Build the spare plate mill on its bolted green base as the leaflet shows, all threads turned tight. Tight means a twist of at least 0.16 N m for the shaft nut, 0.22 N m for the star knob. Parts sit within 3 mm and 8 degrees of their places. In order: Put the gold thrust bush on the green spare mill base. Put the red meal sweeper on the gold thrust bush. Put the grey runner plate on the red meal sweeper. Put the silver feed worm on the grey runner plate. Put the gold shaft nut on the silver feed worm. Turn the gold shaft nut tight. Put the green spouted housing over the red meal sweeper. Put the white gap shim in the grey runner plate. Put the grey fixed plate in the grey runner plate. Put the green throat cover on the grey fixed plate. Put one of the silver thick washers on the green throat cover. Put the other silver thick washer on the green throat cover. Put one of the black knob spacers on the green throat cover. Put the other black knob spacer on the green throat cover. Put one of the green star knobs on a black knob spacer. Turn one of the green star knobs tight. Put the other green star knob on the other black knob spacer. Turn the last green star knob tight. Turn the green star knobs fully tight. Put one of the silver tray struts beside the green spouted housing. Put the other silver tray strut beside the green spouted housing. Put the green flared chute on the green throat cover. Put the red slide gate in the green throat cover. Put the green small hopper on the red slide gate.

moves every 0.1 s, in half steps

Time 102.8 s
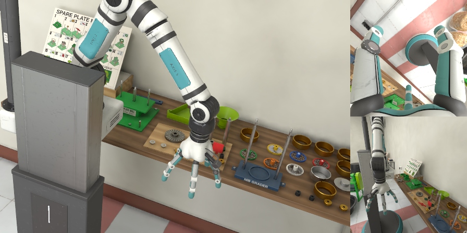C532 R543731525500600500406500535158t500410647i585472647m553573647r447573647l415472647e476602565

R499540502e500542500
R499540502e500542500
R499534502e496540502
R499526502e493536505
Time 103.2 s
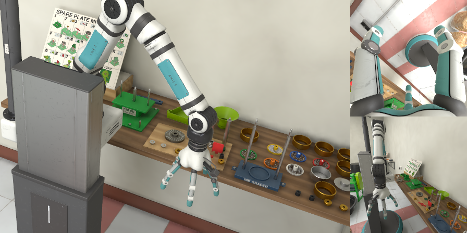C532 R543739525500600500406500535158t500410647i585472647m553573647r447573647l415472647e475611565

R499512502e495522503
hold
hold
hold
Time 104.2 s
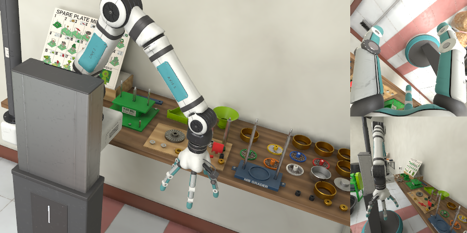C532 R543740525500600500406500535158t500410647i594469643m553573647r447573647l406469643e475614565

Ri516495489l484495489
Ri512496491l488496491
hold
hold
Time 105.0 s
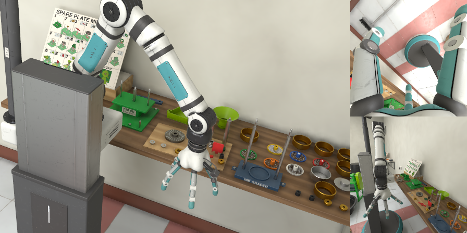C532 R543741528500600500404500529156t500414647i613463629m551570647r449570647l387463629e474613566

R498510548500478500500t500510500m494492500r506492500
R497512550500478500500t500509500m494492500r506492500
R498512548500476500500t500507500m494491500r506491500
R496512547500476500500t500505500m494491500r506491500
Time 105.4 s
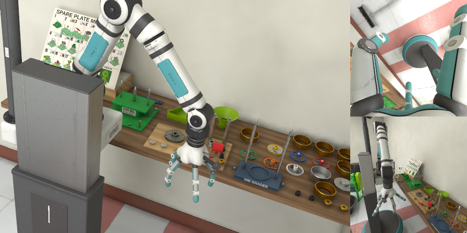C532 R542744538500600500401500513131t500426647i613463629m543559647r457559647l387463629e474613569

R498510546501478498500t500505500m494491500r506491500
R496512547501478498500t500506500m493491500r507491500
R498512548500478500500t500507500m493491500r507491500
R498512548500478500500t500508500m493491500r507491500
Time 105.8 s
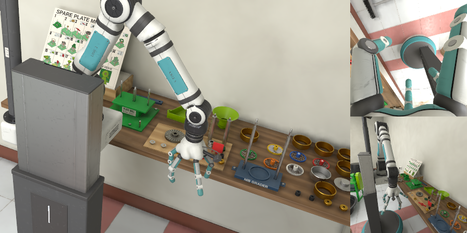C532 R542747548500600500400500496109t500433647i613463629m535549647r465549647l387463629e474612572

R499512547500478500500t500508500m493491500r507491500
R496512547500478500500t500508500m493491500r507491500
R496512547500478500500t500508499m493491497r507491497
R498510546501478498500t500508499m493490493r507490493
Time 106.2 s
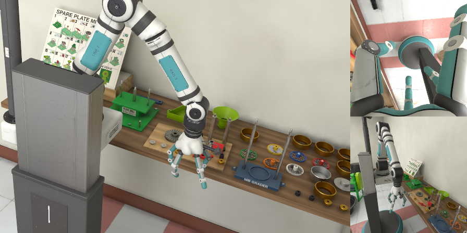C532 R542749558500600499402500480084t500443647i613463629m527538646r473538646l387463629e475612575

R498512546503476500500t500509500m493490490r507490490
R496512547502476501500t500510500m494491488r506491488
R498512548500478500500t500511496m497496494r505492492
R498512548500478500500t500512492m498497496r502497496
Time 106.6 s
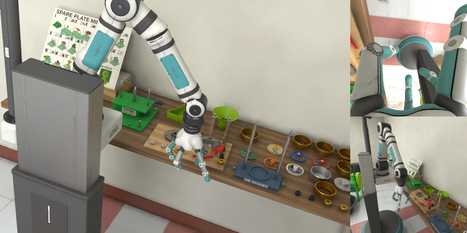C532 R542752568500600500407500463057t500455646i613463629m519527634r481526634l387463629e476613578

R498512546500478500500t500511490m498497499r502498499
R498512546501478498500t500510490
R498510546501478498500t500504495m498498499
R496510547500478500500t500502497
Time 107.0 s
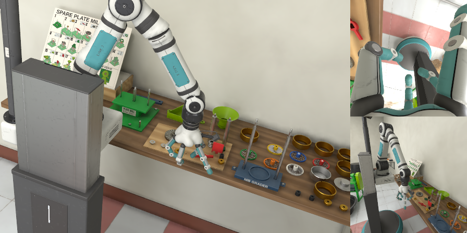C532 R542755578500600500414500448045t500468634i613463629m517524633r483524633l387463629e477613581

R496512547500478500500t500502499r500499500
R498512546500478500500t500503499
R498512546503478500500t500503499i499500501m498496498r503496498l501500501
R498512546503476500500t500499500i500500499m500499500r501500500l500500499
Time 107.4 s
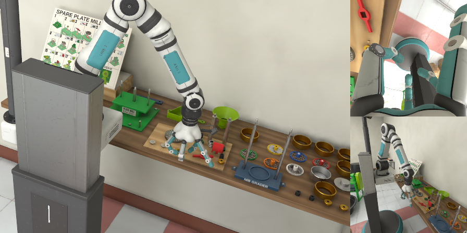C532 R541757588500600500424500435042t500470633i613463629m517523632r483523633l387463629e479614584

R498512546500476500500t500499500m500499500r501500500
R498510546500478500500t500504497i499501501m497497498r502497498l501501501
R496512547500478500500t500499500i502499498m501501501r499501501l498499498
R498512546501478498500t500499500i503499497m500501500r499500500l497499497
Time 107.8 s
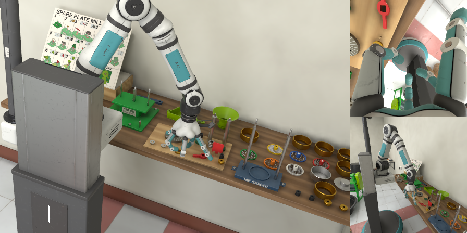C532 R541760598500600499437500423037t500472631i609465633m515521631r485521631l391465633e482615588

R498512546501478498500t500499501m502503501r498502501
R498510546502478501500i504499496l496499496
R498512546502478501500
R498512546500478500500
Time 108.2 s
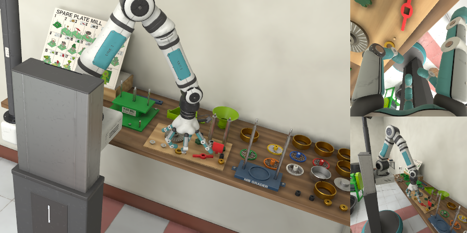C532 R541763608500600500450500413042t500470632i610464632m517524632r483523632l390464632e485617592

R498512546500478500500
R498510546501478498500
R498510546501476498500
R496512544500478500500
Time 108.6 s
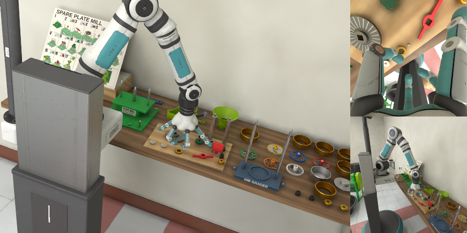C532 R541765618501600500466500406042t500471632i610464631m517524632r483523633l390464631e487619597

R496516539502480501500
R498518524502488501500
R498520511500494500500
R500512503
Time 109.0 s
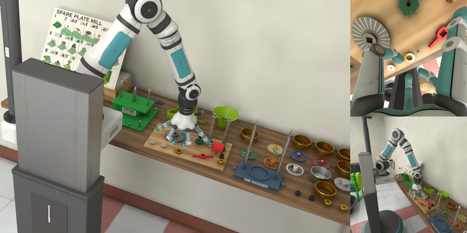C532 R540769624500600499475499403042t500471632i610464631m517524632r483523633l390464631e490621601

hold
hold
hold
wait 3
R497498497
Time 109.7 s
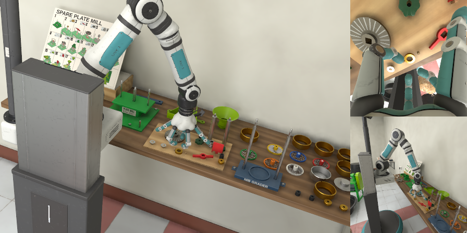C532 R540770624500600500475500403042t500471632i610464631m517524632r483523633l390464631e490622602

hold
R498498499
hold
R498502499500496500500r500501500
R498514496501472498500
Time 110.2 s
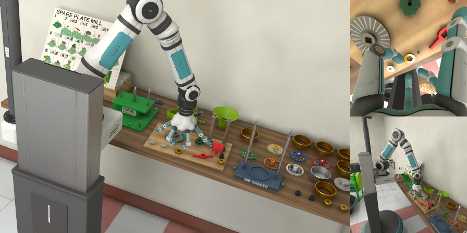C532 R540771624500600500479500402042t500471632i610464631m517524632r483523633l390464631e490622601

R497528492503450500500
R496542489502446501500
R498548490500456500500
R498538496500474500500
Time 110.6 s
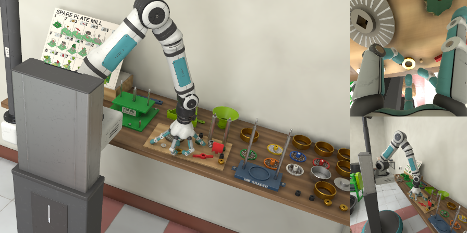C532 R540780622500600500513500401043t500471632i610464631m517524632r483524633l389464631e496626603

R498526499
R498518499
R498516499t500502500i502499498m499499500r501498500l498499498
Rt500505501m498497501r502497501
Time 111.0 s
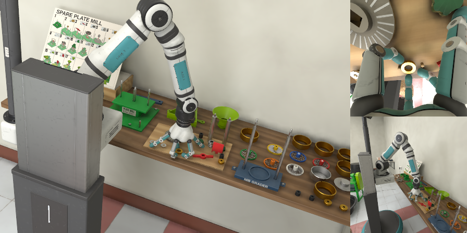C532 R540782622500600500515500401040t500472631i611464631m517523631r484523631l389464631e499628604

hold
Rr502497501
Rt500503501m498497501
Rr502497501
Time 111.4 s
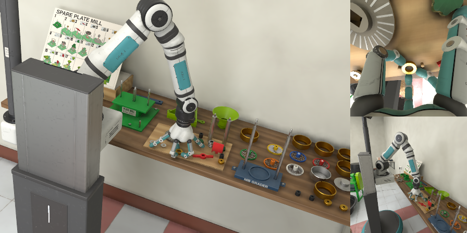C532 R540782622500600500515500401032t500477631i611464631m514520631r486520631l389464631e499628604

Rt500502501m498497501
Rt500498502m501501502r502498502
Rr502498502
Rt500497501r502497501
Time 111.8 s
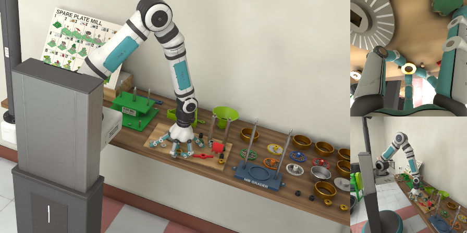C532 R540782622500600500515500401029t500477631i611464631m514519631r487517631l389464631e499628604

Rt500500501m500500501r499501501
Rt500502499i499501501m499499500r499500500l501500501
Rt500504499i495502504m498498500r500499500l505502504
Ri493502506l507503506
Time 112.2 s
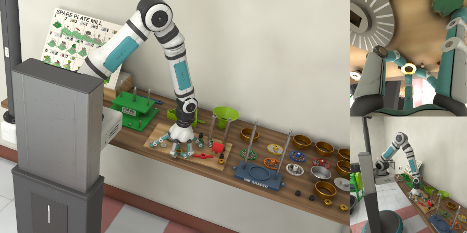C532 R540782622500600501515501401028t500478631i609465632m513518630r487517630l390464632e499628604

R497510500i492502506m499498500
Ri492503506m499497500r501498500l506502505
hold
Rt500503499i494502505
hold
R497506500
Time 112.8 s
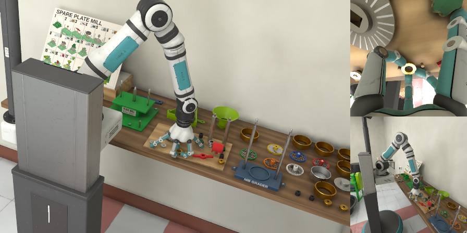C532 R540782622500600501515501401027t500478631i608465633m513518631r487517631l391465632e499628604

R497484500
R493458505i493502506m498497499r502497499l506502505
R479436527t500504498i493502505m498496498l506502505
R461430548500498500500l506502504
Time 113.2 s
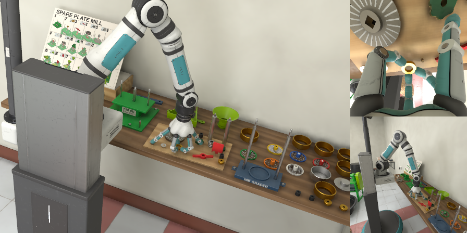C532 R538775624500600501515501401027t500478631i601467639m513518632r488517631l396466637e493624603

R447440568500496500500
R441452578500496500500
R438458584500496500500l504501503
R438458584502496501500l505502503
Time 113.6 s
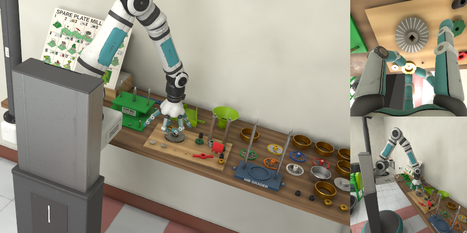C532 R527764640501600500518500402027t500478632i596469643m513518632r488517631l401468641e479617606

R438458584502496501500l504501502
R438458584l500500499
R438458584502496501500l501500500
R438460584502496501500l503501501
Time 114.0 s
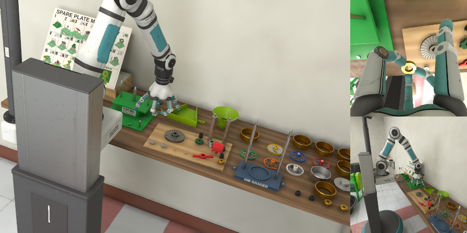C532 R514755659501600500521500402027t500478632i596469643m513518632r488517631l405469642e470615609

R438462584502496501500l505502503
R437464586502496501500
R436472587502496501500
R436480587502496501500
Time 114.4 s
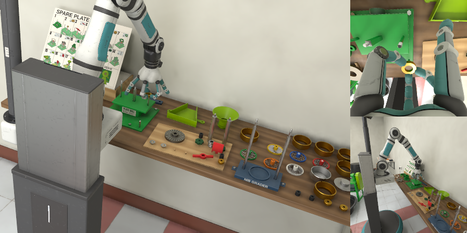C532 R500748678501600501524500403027t500478632i596469643m513518632r488517631l409471645e464615613

R437488586502496501500
R441494581502496501500
R458508559
R475518532
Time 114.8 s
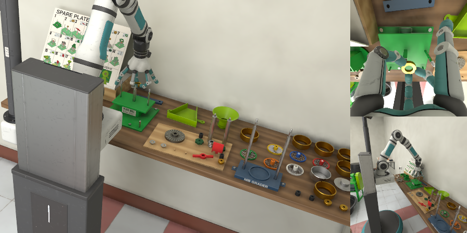C532 R488747695500600500526500403027t500478632i596469643m513518632r488517631l410471645e461618622

R491514511
hold
hold
hold
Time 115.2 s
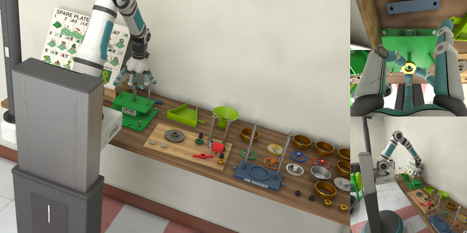C532 R487749696500600501526501403027t500478632i596469643m513518632r488517631l410471645e461619624

hold
hold
R503498497
hold
R503498497
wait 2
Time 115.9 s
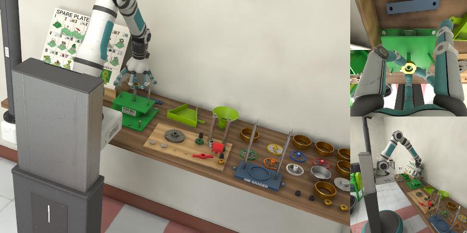C532 R487749696500600501526501403027t500478632i596469643m513518632r488517631l410471645e461619623

hold
R498502493
R495508488
R496518489
R500528494
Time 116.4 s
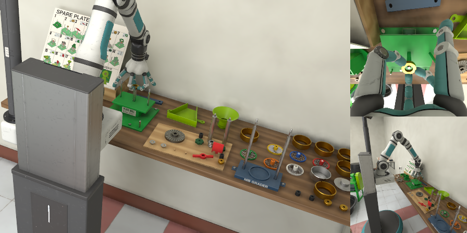C532 R486751695500600501526501403027t500478632i596469643m513518632r488517631l410471645e461619624

R503540497
R501548498
R501554498
R500554497
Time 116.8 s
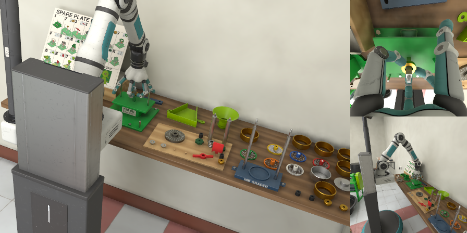C532 R487762695500600501526501403027t500478632i596469643m513518632r488517631l410471645e463623630

R500544497
R500528497t500503499i503499498m498497498r500497499
R503512497t500501500i501500499m499499500r500499500
Rt500499500i501500500m500501500r500501500
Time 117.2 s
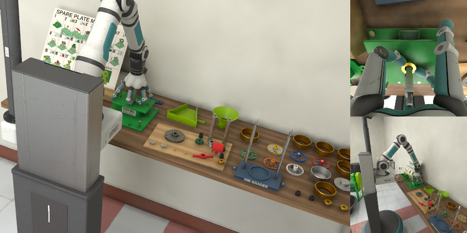C532 R486769695500600501526501403028t500478632i596469643m513518632r487517632l408470644e465626634

Rm501501500r500501500
Rt500499499
Rt500499499m501501499r499501499
Rt500497500i502499499m502502500r498503500l500501500
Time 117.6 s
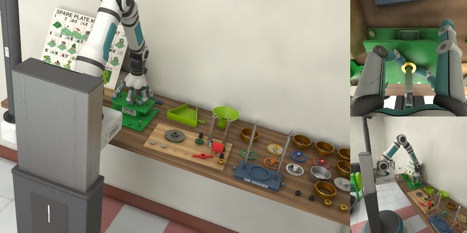C532 R487769695500600501526501403030t500476632i596469643m514519632r487518632l407470644e465627634

Rt500493500i507498495m504505500r495506500l495499497
Ri509497493m504505501r495506501l489497493
Rt500495501i509497493m503504501l484495489
hold
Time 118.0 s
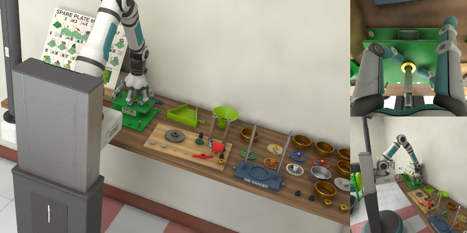C532 R487769695500600501526501403044t500470632i601467639m518524632r482524632l397467638e465627634

Ri512496490l491497492
Ri509497492
Rm500501500r500501500l497499497
Rl498499498
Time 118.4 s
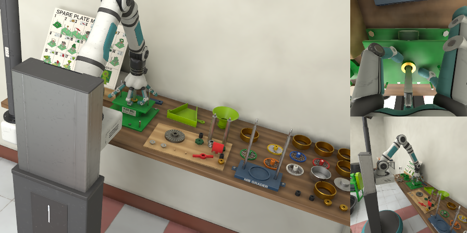C532 R487769695500600501526501403046t500469633i611464631m518525633r482525632l391465633e465626634

R500494497
R501472498l496498496
R504446495
R508422491
